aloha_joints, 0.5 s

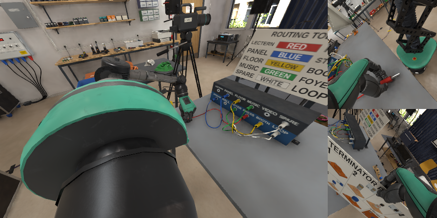R joints 137 45 -123 54 -42 80 141, 582 -330 372, -6 0 -100, 71 70 -4, 0, tips 16 40 125, 22 52 126, 5 51 123, -12 48 122, -27 49 108. L joints 57 97 -76 90 133 -76 -107, 313 479 17, -4 0 -100, -5 100 0, 9, tips 15 -35 124, 24 -58 126, 6 -60 125, -9 -40 60, -21 -39 54. Torso joints 273. Base. Head 69 37. Camera 73 81 479, 23 74 -63, 93 -36 -9
[0.991, 1.690, -1.323, 1.563, 2.317, -1.320, -1.871, 0.10, 0.015, -0.035, 0.124, 0.024, -0.058, 0.126, 0.006, -0.060, 0.125, -0.009, -0.040, 0.060, -0.021, -0.039, 0.054, 2.393, 0.778, -2.148, 0.937, -0.740, 1.400, 2.469, 0.00, 0.016, 0.040, 0.125, 0.022, 0.052, 0.126, 0.005, 0.051, 0.123, -0.012, 0.048, 0.122, -0.027, 0.049, 0.108, 0.273, 0.000, 0.000, 0.000, 1.204, 0.652]

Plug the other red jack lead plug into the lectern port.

[1.022, 1.800, -1.234, 1.789, 2.319, -1.084, -1.375, 0.00, 0.017, -0.055, 0.117, 0.022, -0.047, 0.122, 0.005, -0.051, 0.121, -0.010, -0.041, 0.057, -0.021, -0.040, 0.052, 2.395, 0.777, -2.147, 0.937, -0.739, 1.400, 2.470, 0.00, 0.017, 0.073, 0.108, 0.018, 0.027, 0.113, 0.005, 0.043, 0.118, -0.011, 0.044, 0.120, -0.027, 0.049, 0.108, 0.274, 0.000, 0.000, 0.000, 1.203, 0.651]
